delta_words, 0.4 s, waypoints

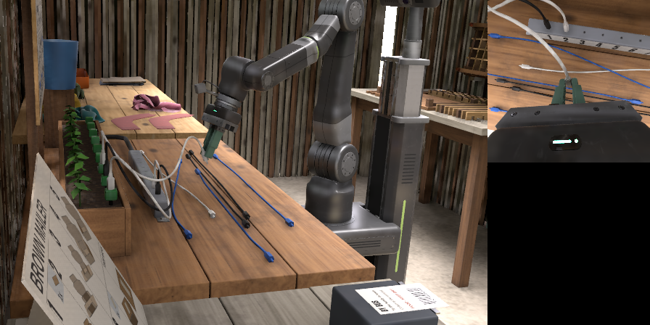R -77 353 1463, -33 92 -21, -52 1 85, 12. Base. Camera 1275, 1 25 97, 100 -5 0

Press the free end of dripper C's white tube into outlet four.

R left 103 down 19 away 41 tipnear 12 ccw 9 tipleft 17 close 11 B500500500
